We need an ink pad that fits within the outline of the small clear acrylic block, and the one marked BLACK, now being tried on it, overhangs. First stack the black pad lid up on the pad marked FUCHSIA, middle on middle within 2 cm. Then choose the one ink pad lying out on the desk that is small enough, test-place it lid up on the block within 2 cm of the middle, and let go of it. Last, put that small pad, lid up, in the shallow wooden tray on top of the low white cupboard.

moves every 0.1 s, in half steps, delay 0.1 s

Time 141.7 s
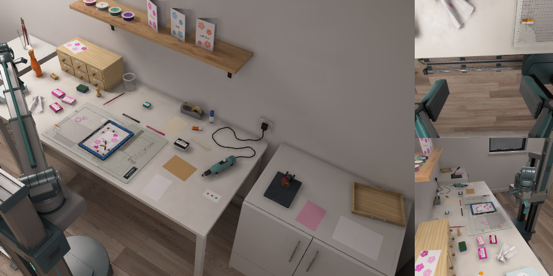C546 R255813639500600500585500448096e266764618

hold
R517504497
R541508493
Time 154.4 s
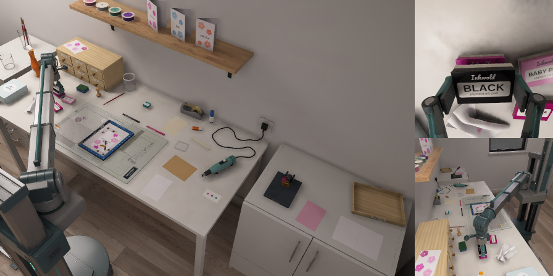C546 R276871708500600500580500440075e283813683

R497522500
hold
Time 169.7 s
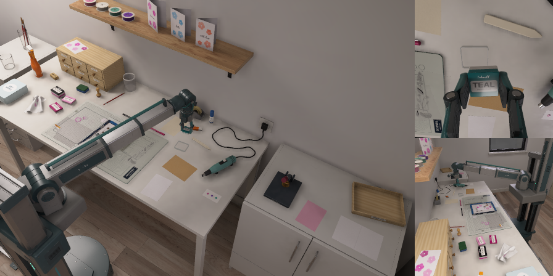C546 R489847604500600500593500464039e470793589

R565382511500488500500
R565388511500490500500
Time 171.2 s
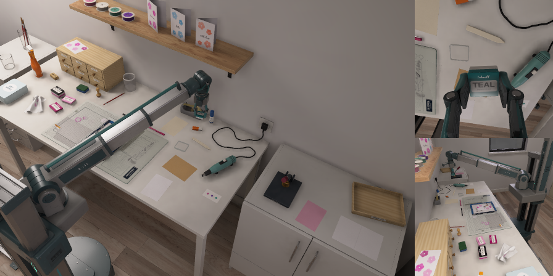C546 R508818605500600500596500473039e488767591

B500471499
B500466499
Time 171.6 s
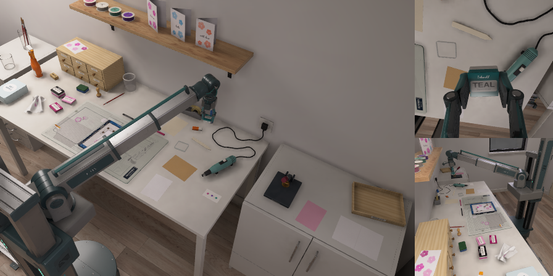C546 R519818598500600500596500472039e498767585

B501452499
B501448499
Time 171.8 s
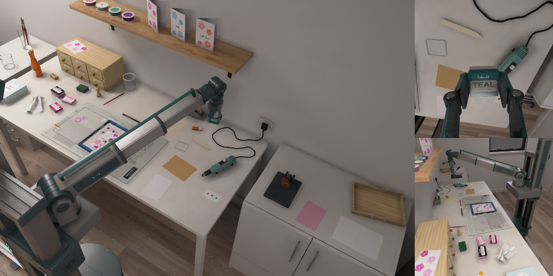C546 R525818594500600500596500472039e506767580

B500444499
B500440499
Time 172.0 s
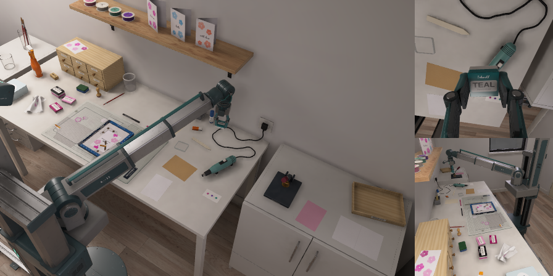C546 R537818587500600500596500472039e515767574

B500436499
B500433499
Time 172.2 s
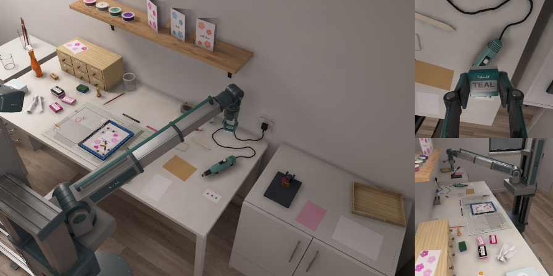C546 R548818580500600500596500472039e526767568

B501431499
B501429499
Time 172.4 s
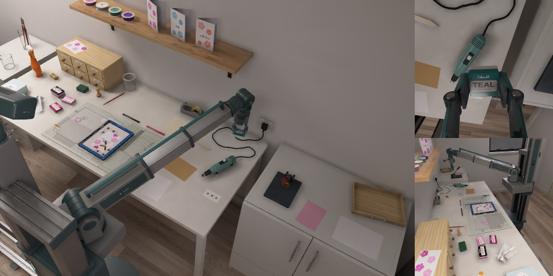C546 R561818572500600500596500472039e538767560

B501427499
B501425499
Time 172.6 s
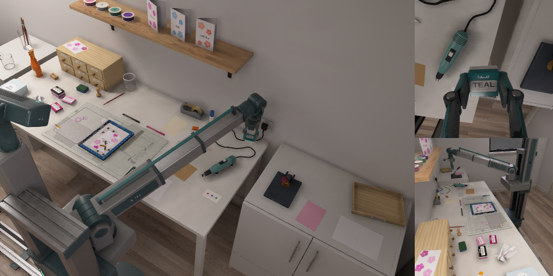C546 R574818564500600500596500472039e551767552

B501424498
B501423498
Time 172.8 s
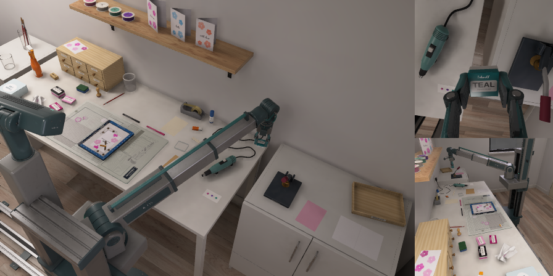C546 R587818556500600500596500472039e564767544

B501422499
B501422499
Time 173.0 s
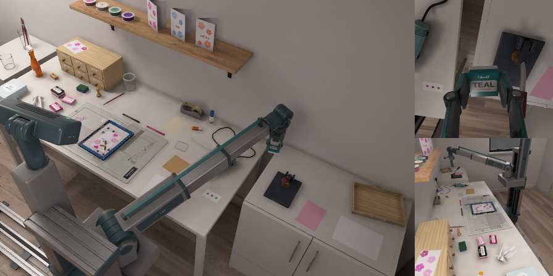C546 R598818549500600500596500471039e578767535

B501423499
B501424499
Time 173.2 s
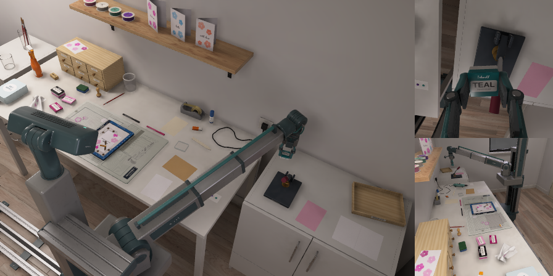C546 R616818538500600500596500471039e593767526

B501425499
B501426499
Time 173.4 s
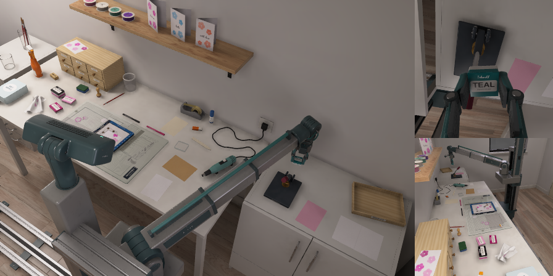C546 R630818529500600500596500471039e606767517

B502428498
B502430499
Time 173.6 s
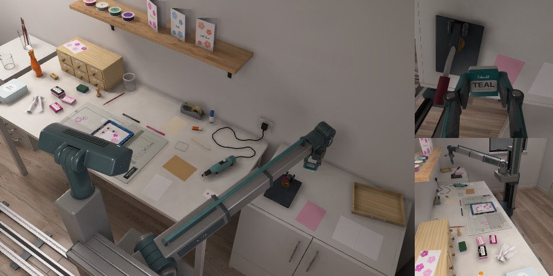C546 R643818521500600500596500471039e620767509

B501433499
B501436499
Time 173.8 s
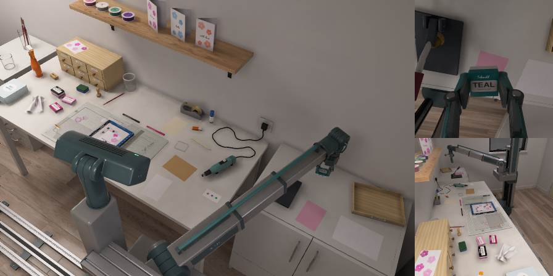C546 R656818513500600500596500471039e633767501

B501439499
B501443499
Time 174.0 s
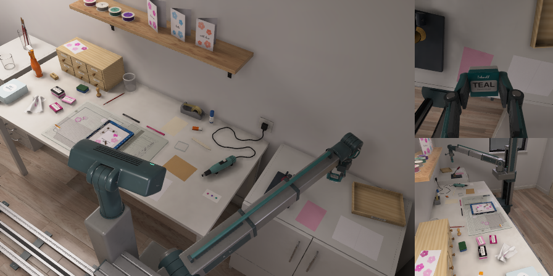C546 R664818507500600500596500471039e645767493

B502447499
B502451499
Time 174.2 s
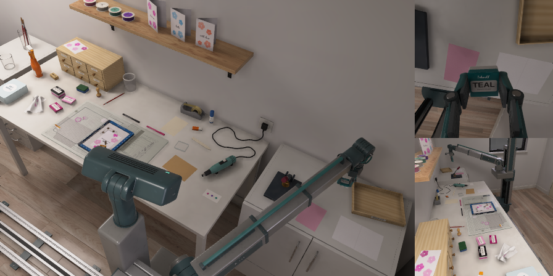C546 R675818500500600500596500470039e655767487

B501455499
B501460499
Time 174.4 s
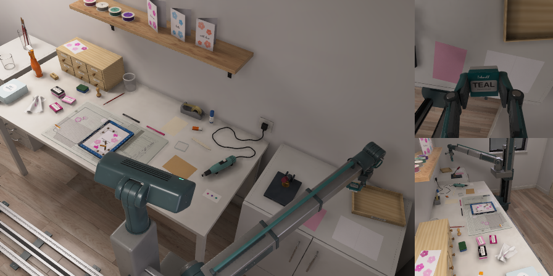C546 R684818495500600500596500470039e664767481

B501465500
B500470500
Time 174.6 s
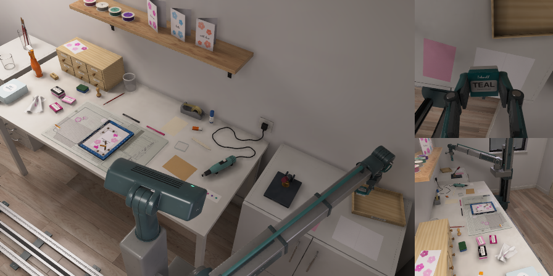C546 R694818489500600500595500470039e672767476

B500474500
B501480499
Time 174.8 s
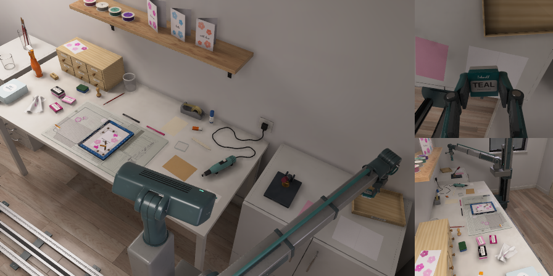C546 R699818486500600500595500470039e677767473

B501485499
B500491500
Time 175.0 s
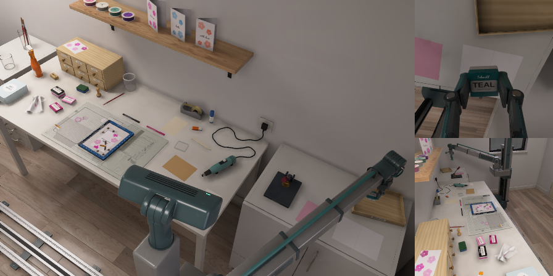C546 R702818484500600500595500470039e681767470

hold
hold
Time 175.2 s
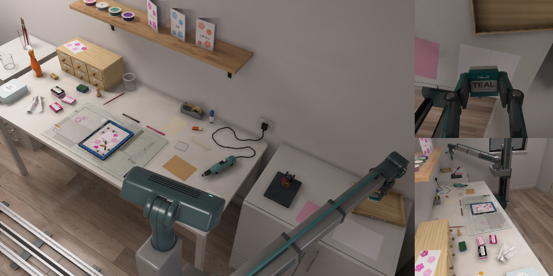C546 R704818483500600500595500470039e683767469

hold
hold
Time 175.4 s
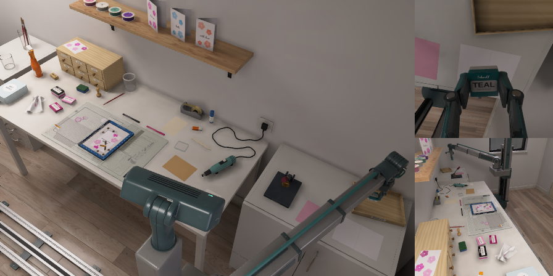C546 R703818483500600500595500470039e683767469

hold
hold
R518516513
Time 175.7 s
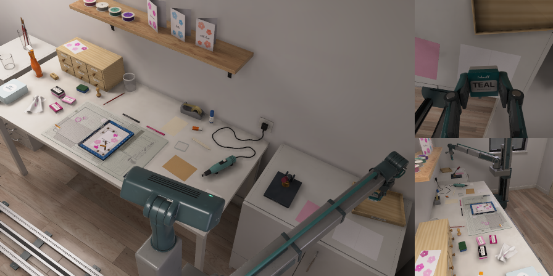C546 R703818483500600500595500470039e683767469

R536534527
R561560546
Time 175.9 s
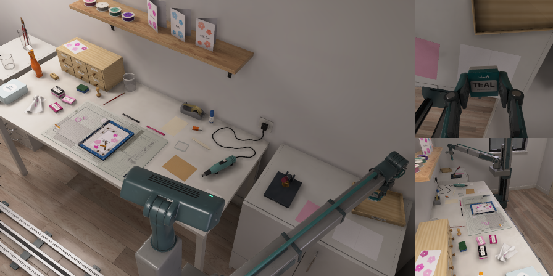C546 R704818483500600500595500470039e684768469

R580578559500498500500
R591590567
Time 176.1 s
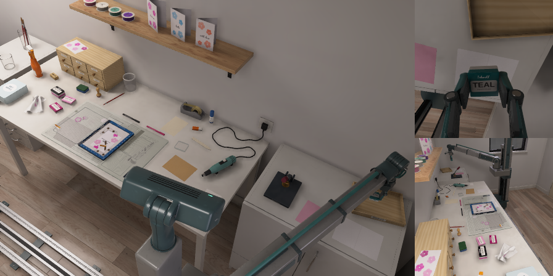C546 R708822486500600500595500470039e688771472

R595596572
R594600570500498500500
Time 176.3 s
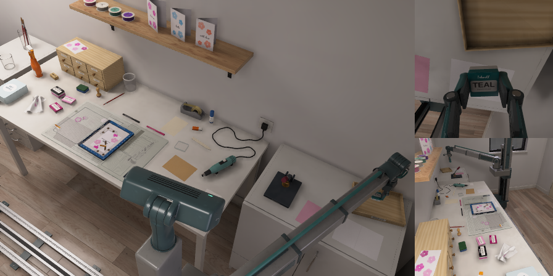C546 R714829491500600500596500471039e694777477

R591604567
R585610562501498499500
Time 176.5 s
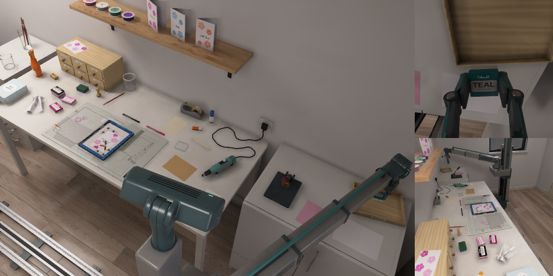C546 R722837497500600500596500471039e702784483

R577616556501498499500
R555616541
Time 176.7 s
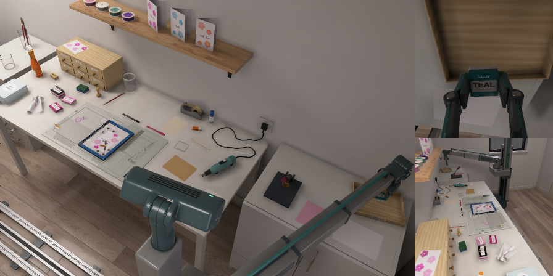C546 R729845502499600500596500472039e709791488

R533608527
R514588511
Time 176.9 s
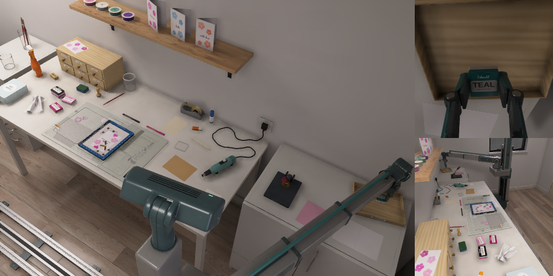C546 R735854506500600500596500472039e714799492

R504560504
R501534501
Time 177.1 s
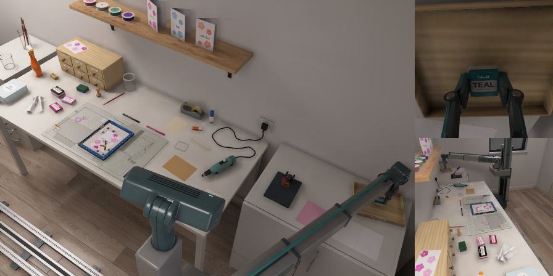C546 R736862507500600500596500472039e716806493

hold
R500506500
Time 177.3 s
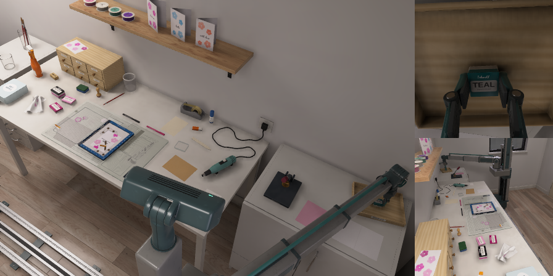C546 R736866508500600500596500472039e716810493

hold
hold
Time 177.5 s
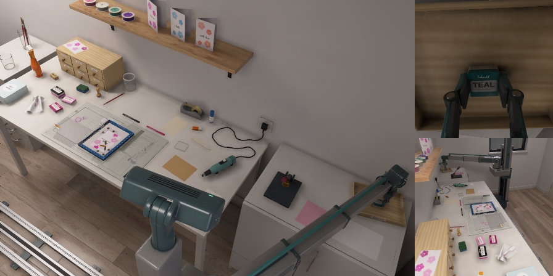C546 R736867508500600500596500472039e716810493

hold
R500502500500500500529
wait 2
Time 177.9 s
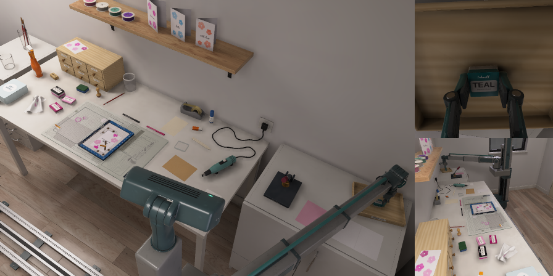C546 R736867508500600500596500472039e716810493

hold
hold
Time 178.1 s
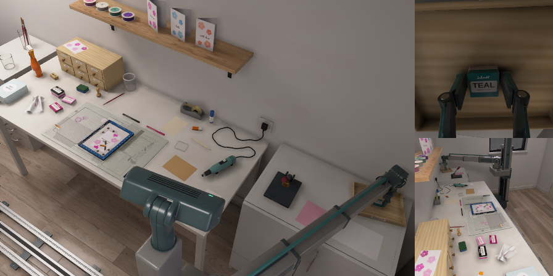C546 R736867508500600500596500472055e716811493

hold
R500496500500500500528
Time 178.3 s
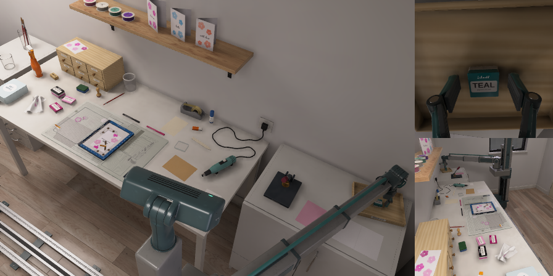C546 R736867508500600500596500472068e716811493

R500480500
R500458500
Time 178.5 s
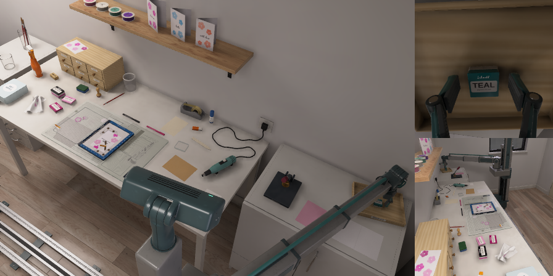C546 R736867508500600500596500472073e716810493

R499428499
R493404496
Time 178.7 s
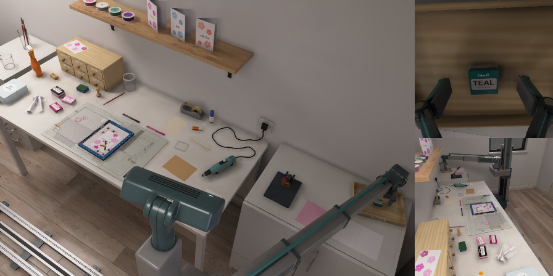C546 R736865508500600500596500472096e716808493

R483390489
R470388479
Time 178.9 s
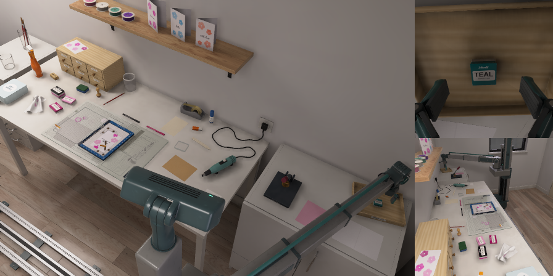C546 R736858507500600500596500472096e715802493

R456396468
R446408461
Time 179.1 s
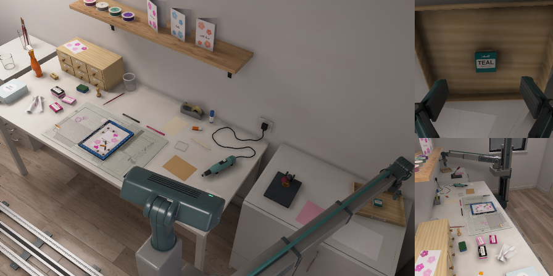C546 R734849506500600500596500472096e714794492

R445428459
R453448465
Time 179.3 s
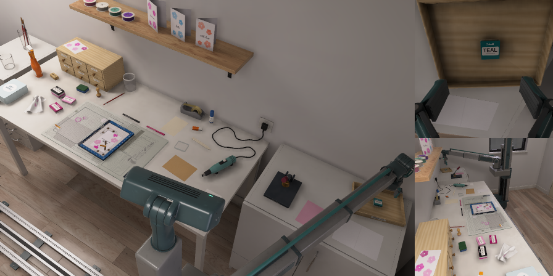C546 R732843504500600500596500472096e710787489

R469470478
hold
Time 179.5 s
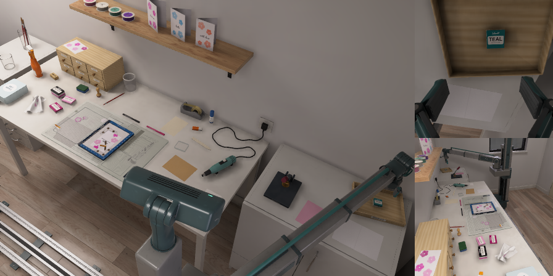C546 R726836500500600501596500472096e706783486

hold
hold
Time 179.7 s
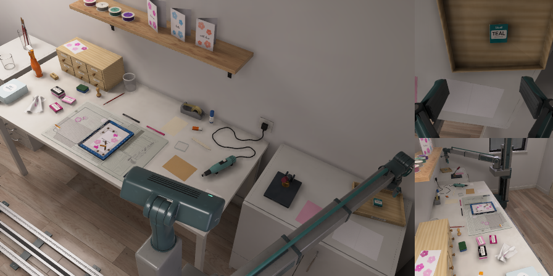C546 R724834499500600500596500472096e704782485

hold
hold
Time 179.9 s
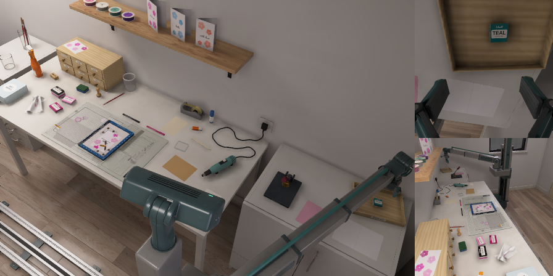C546 R724834499500600500596500472096e704781485

hold
hold
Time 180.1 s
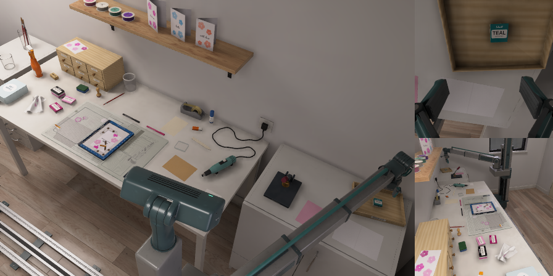C546 R724834499500600500596500472096e704781485

hold
hold
